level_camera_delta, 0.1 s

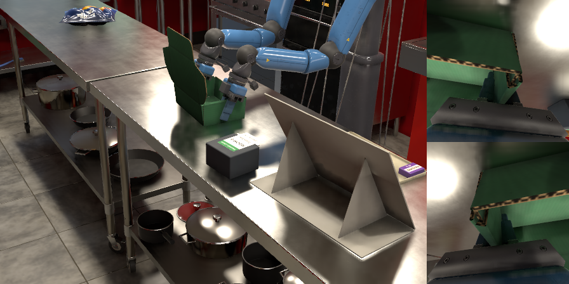R -79 805 2039, -37 91 -18, 44 0 -90, 19. L 31 804 1827, -38 91 -18, 44 0 -90, 20. Base. Camera 1801, 0 44 90, 100 0 0

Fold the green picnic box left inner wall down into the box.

R498509500500500501499 L500508500500500500509 B500500500
